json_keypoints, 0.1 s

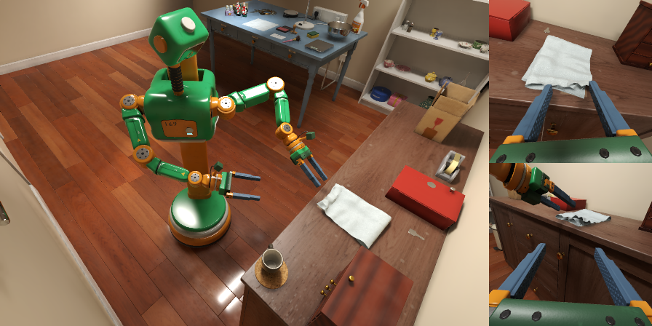R 349 302 830, 9 99 -11, 100 -9 0, 80. L 343 535 867, 71 56 -42, 70 -64 32, 60. Camera 908 200 1554, -69 6 -72, 4 100 5
{"right": {"points": [337.6, 182.9, 842.7, 299.0, 306.4, 829.7, 398.6, 297.0, 829.4]}, "left": {"points": [257.9, 467.0, 918.2, 370.9, 509.0, 880.0, 315.0, 560.1, 854.5]}}

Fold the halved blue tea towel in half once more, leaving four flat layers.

{"right": {"points": [337.6, 182.7, 842.7, 299.1, 306.2, 829.8, 398.6, 296.8, 829.5]}, "left": {"points": [252.2, 469.8, 914.0, 363.7, 517.7, 882.5, 313.0, 558.7, 849.9]}}
